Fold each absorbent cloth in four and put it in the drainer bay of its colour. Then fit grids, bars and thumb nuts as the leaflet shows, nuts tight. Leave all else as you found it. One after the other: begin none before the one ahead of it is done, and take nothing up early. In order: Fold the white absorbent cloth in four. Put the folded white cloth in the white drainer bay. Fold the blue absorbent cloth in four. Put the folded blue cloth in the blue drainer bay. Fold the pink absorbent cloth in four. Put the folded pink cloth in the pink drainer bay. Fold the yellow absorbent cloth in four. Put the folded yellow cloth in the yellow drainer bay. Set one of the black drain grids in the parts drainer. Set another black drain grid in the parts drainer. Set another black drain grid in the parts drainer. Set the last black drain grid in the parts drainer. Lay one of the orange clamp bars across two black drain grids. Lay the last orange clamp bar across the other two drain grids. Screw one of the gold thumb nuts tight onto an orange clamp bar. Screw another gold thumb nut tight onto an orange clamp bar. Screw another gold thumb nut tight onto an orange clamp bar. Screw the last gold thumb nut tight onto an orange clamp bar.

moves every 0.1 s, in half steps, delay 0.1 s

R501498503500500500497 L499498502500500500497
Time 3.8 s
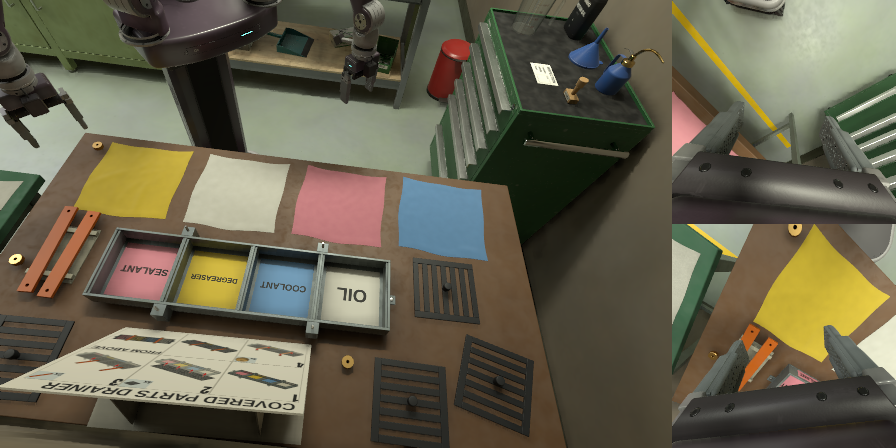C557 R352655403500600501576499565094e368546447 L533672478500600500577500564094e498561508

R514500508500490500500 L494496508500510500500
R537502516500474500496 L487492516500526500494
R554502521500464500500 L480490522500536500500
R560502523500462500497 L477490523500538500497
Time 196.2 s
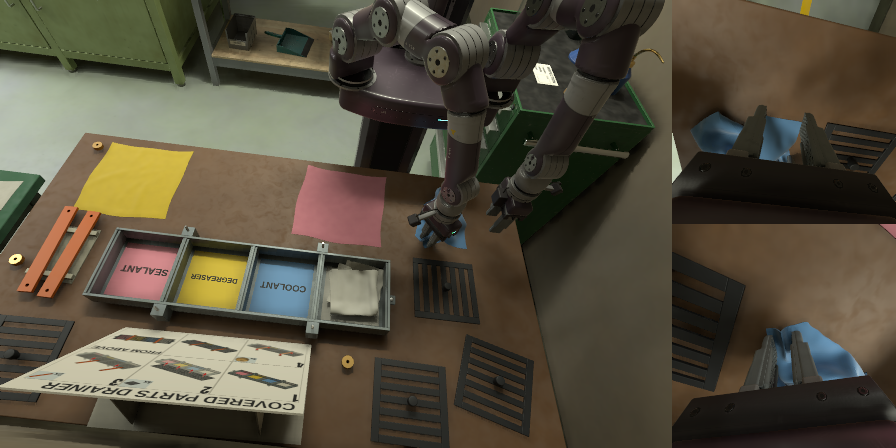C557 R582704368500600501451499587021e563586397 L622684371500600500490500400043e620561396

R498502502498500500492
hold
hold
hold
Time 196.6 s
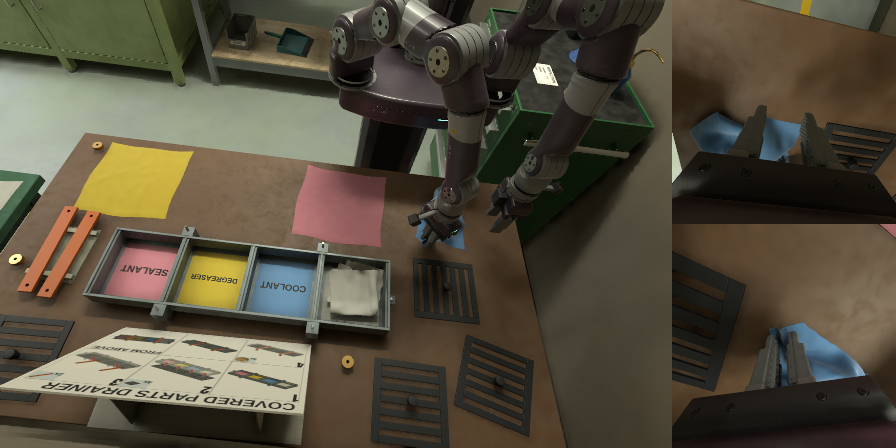C557 R582704368500600500451500587013e563585397 L622684371500600500490500400043e620561396

R498502502500500500495
hold
hold
hold
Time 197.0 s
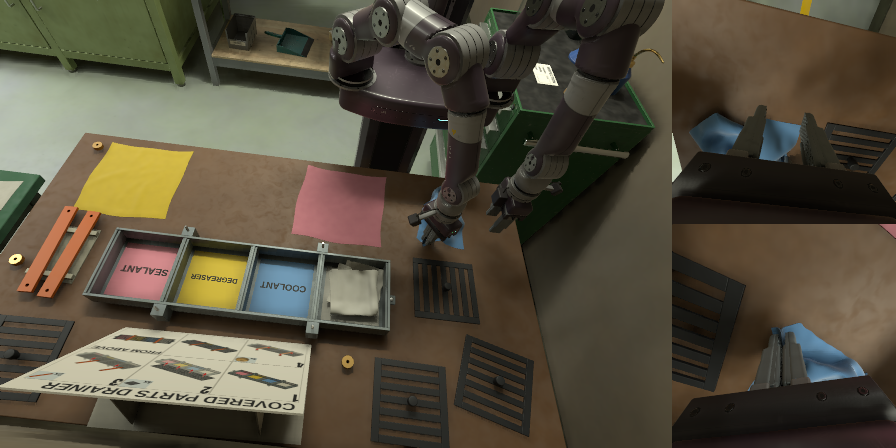C557 R582704368500600500451500587006e563586397 L622684371500600500490500400043e620561396

R498502502500500498495
hold
hold
hold
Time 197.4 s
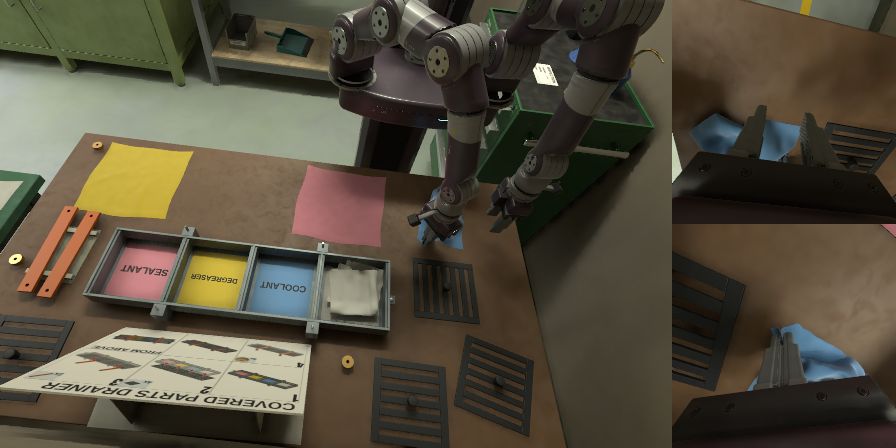C557 R582704368500600500451500587002e563585397 L622684371500600500490500400043e620561396

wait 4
R498492502
R498482502500502500500
R496480502500512500500
R492486503500526500500
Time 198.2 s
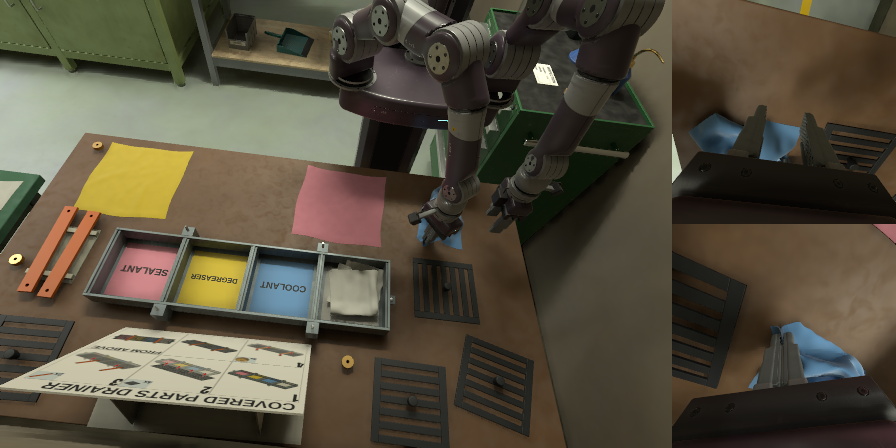C557 R582701368500600500454500589002e562583398 L622684371500600500490500400043e620561396

R486492505500532500500
R482492506500534500500
R477494506500534500500
R473494507500534500500
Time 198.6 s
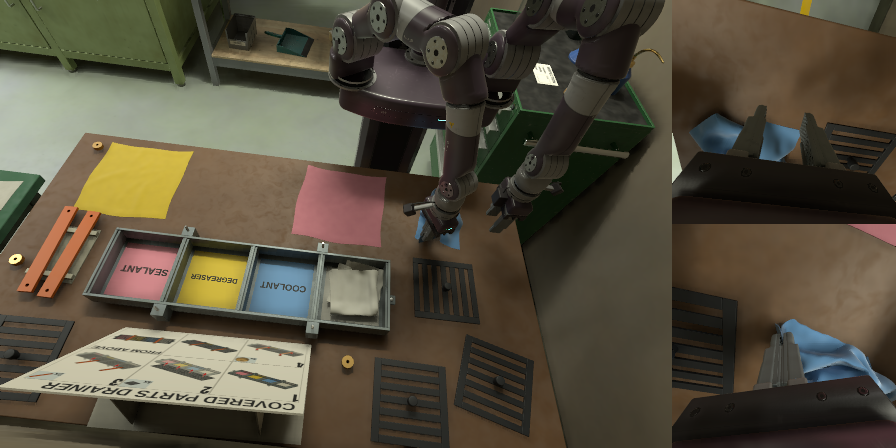C557 R579700368500600500477500597002e560581398 L622684371500600500490500400043e620561396

R467496507500532500500
R463496508500532500500
R457498510502534500500
R457498510500532500500
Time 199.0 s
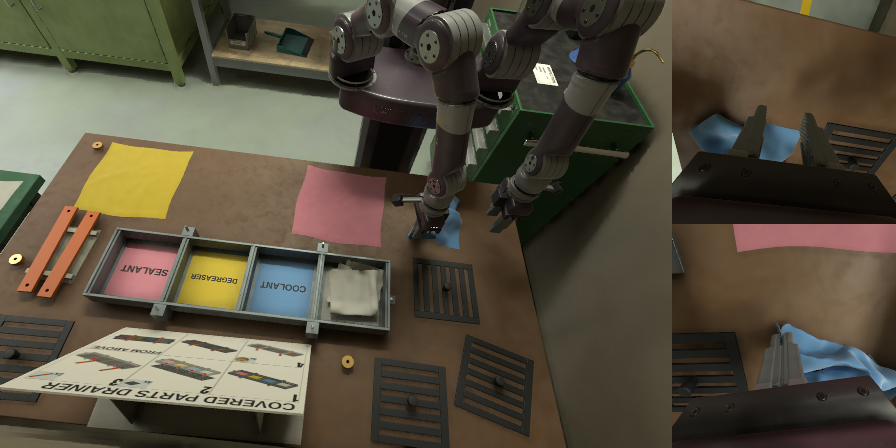C557 R571699370500600500501500600002e556579398 L622684371500600500490500400043e620561396

R471498507500520500500
hold
hold
hold
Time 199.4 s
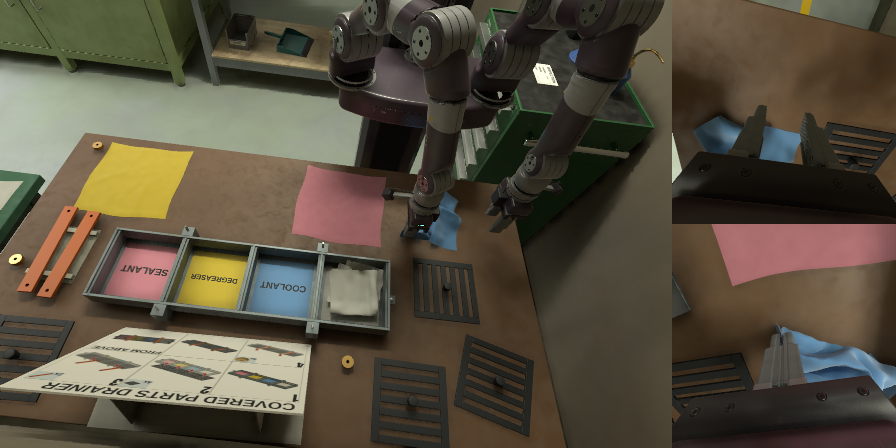C557 R568699370500600500510500600002e554578397 L622684371500600500490500400043e620561396

L470510497500502500503
L441520490500504500496
R496500502 L430526487500506500500
L435526489500506500493
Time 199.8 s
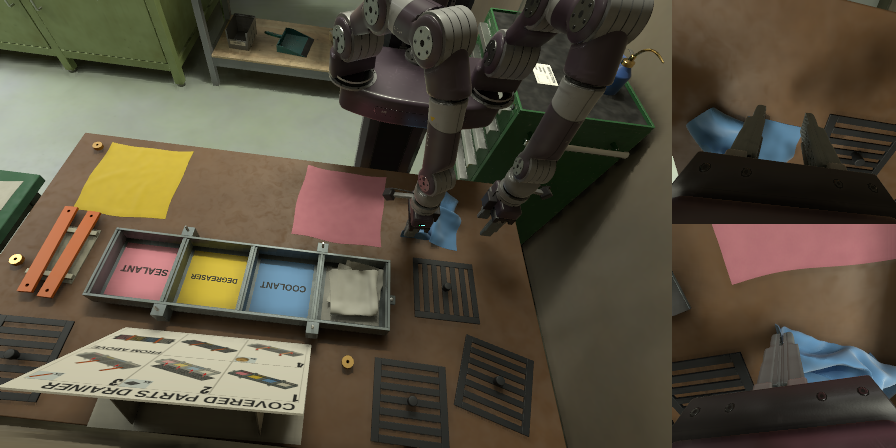C557 R568699370500600500509500600002e554578397 L613688369500600500488500401039e614564393

L445524492500506500500
L453524493498506500500
L463524496498506502500
R500498502 L470524497500506502500
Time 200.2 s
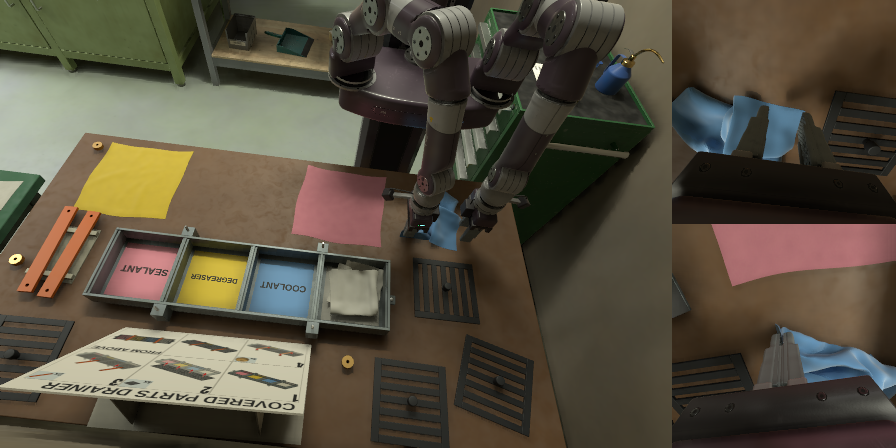C557 R568699370500600500509500600002e554578397 L603694367500600500483500401038e606570390

L478524496
L482524500498502500503
L488524501
L492522501500500500495
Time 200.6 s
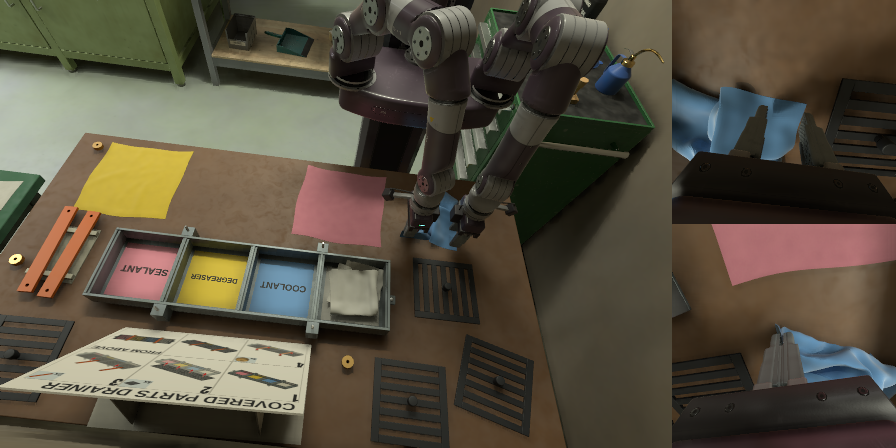C557 R568699370500600500509500600002e554578397 L599699366500600500482500402041e603574388

L496518500
L498514500
L498512502
L498510502
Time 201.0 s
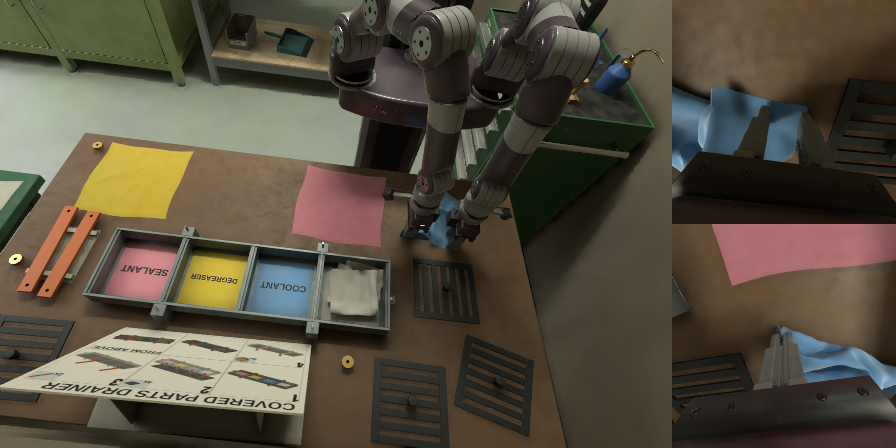C557 R568699370500600500509500600002e554578397 L599703366500600501482501402036e603578386

L500506502
hold
hold
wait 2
L500502502500500500492
